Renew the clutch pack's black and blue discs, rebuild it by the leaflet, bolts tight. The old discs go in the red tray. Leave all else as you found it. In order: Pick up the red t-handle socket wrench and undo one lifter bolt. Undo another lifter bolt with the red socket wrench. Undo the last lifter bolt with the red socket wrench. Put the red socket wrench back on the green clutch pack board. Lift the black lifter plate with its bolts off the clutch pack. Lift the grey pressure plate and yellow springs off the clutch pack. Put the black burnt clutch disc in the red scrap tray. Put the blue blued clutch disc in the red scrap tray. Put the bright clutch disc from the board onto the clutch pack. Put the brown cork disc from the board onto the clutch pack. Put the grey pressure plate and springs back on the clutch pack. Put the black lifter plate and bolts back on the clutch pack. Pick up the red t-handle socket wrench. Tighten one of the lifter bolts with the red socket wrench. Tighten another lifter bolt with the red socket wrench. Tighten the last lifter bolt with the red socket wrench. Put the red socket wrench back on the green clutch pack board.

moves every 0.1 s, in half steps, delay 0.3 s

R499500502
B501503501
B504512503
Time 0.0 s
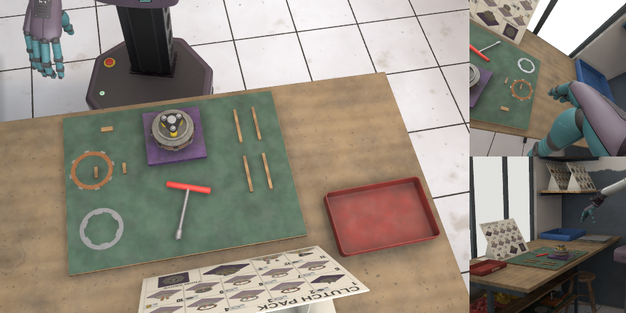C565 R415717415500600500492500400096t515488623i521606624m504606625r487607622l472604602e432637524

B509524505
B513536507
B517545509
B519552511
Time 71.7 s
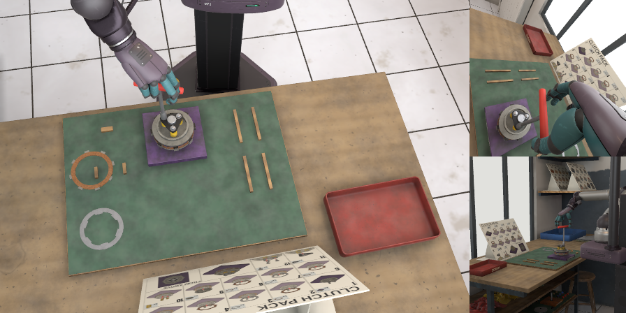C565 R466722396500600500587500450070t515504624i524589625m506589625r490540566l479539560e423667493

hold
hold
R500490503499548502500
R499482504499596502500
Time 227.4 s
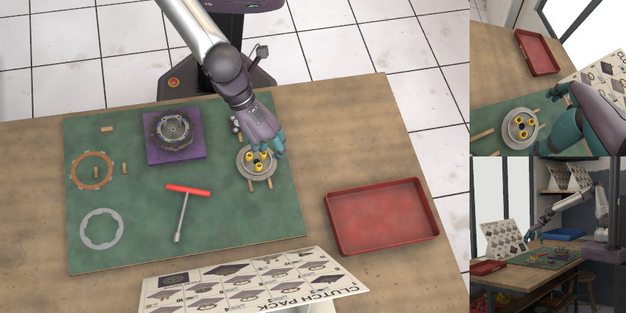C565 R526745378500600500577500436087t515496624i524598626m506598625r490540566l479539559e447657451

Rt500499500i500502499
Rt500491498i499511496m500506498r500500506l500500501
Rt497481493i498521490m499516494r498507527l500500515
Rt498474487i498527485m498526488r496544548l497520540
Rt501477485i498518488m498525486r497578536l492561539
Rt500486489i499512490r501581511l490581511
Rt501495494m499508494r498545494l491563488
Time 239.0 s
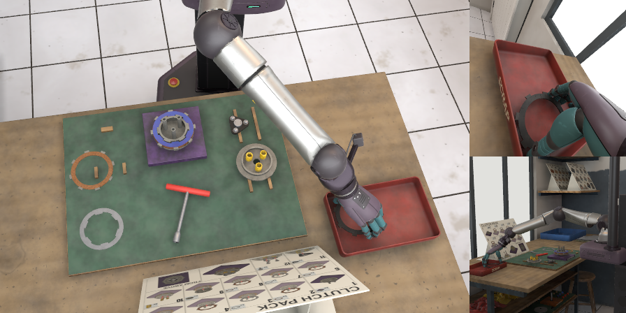C565 R588778345506600501584496445096t516487623i521602625m504601626r488602621l472597606e499697413

Rt499494497i500506497m500509498r500508498l500508495
Rt499495497m500508497
Rt499497497m501506497r500504499l500507495
Rt500502500m501501499
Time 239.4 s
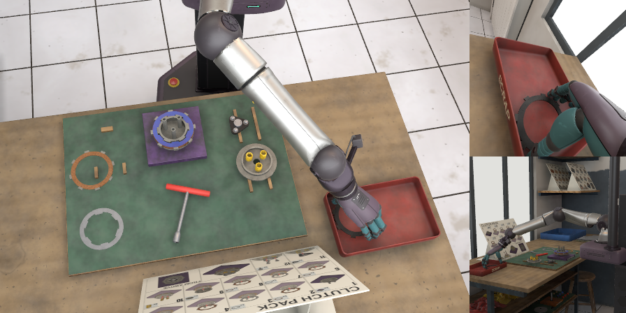C565 R588778344506600501584496445096t516484622i521603625m503605626r488606621l472599605e499698413

Rt500503502m500498500
Rt500504502l500501500
Rt500502501
hold
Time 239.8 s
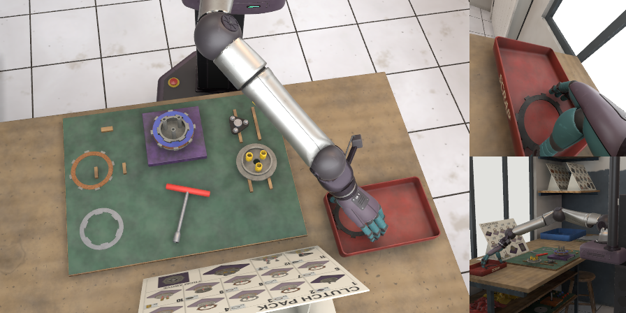C565 R588779345506600501584496445096t515480619i521610622m504612623r488611620l472607599e499698413

Rt500501500
hold
hold
R499468502e496488502
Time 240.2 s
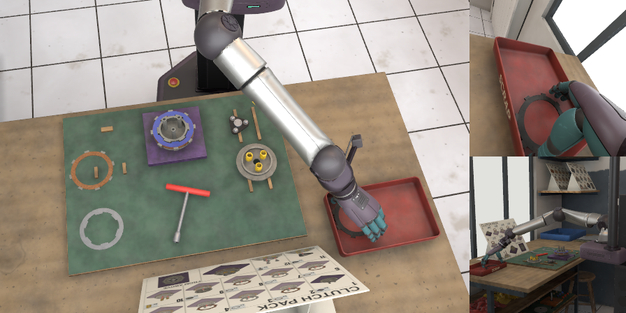C565 R588778345506600501584496445096t515484621i521610622m504610623r488611620l472608600e499698413

R499436502e492472504
R499392502e487446510
R493366505t500495497i500505497m500505497r500505497l500505496e484430513
R466366519500496500500e458422519
R432384532500494500500r500504497e423426527
R391426549500490500500
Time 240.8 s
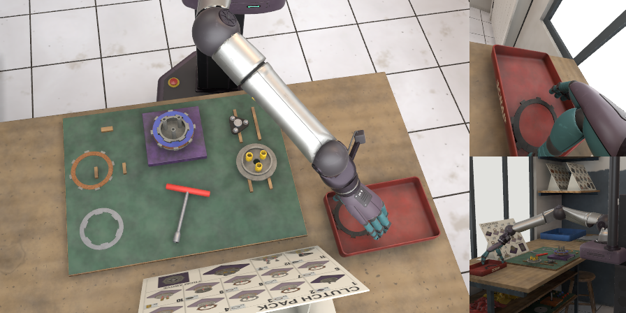C565 R588771344506600501584496445096t515484621i521610622m504610623r488611620l472608600e498694414

R366460560500488500500
R351486568502486501500
R346496572502484501500
R343500572502484501500e354502565
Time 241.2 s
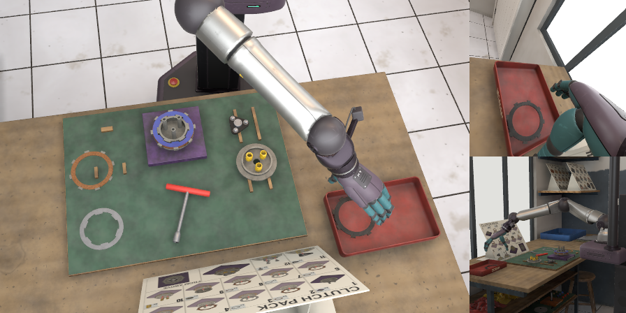C565 R579751348506600501585496448096t515479618i521615619m504615620r488616617l472613596e487681418

R342500573501484498500
R342500573501484498500
R342500573503484500500
R345500573502484501500
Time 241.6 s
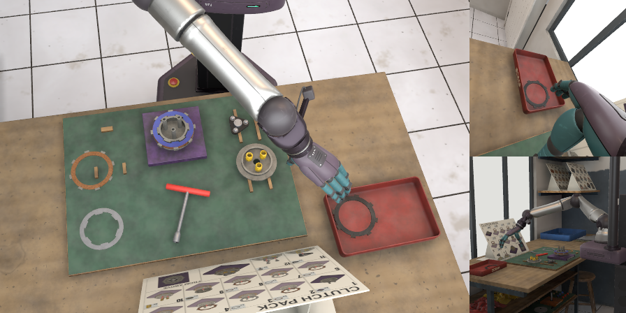C565 R555750359505600501589496455096t515479618i521615619m504615620r488616616l472613596e464676427

R346500572502486501500e392526600
R346500572500486500500
R343500572501486498500
R343500572501484498500
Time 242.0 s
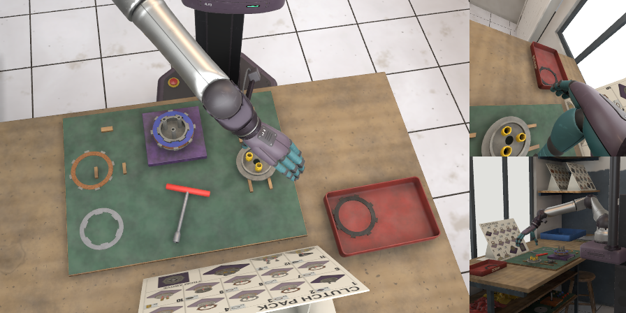C565 R529750371505600502593496462096t515479618i521615619m504615620r488616616l472613596e442678441

R344500570503484500500
R347500570502484501500e444530604
R355504567502486501500
R380518556500488500500
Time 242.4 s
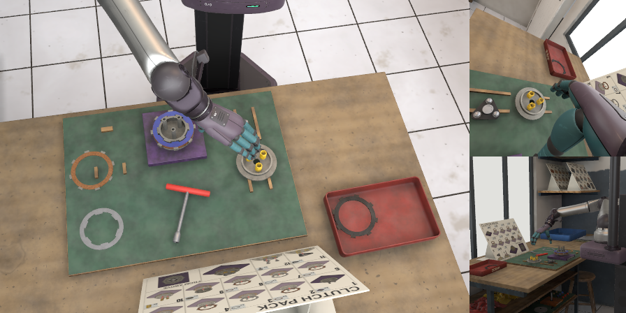C565 R504750382505600502595496470096t515479618i521615619m504615620r488616616l472613596e427683459

R409536543
R447554526503494500500
R473562514
R492548506502498501500
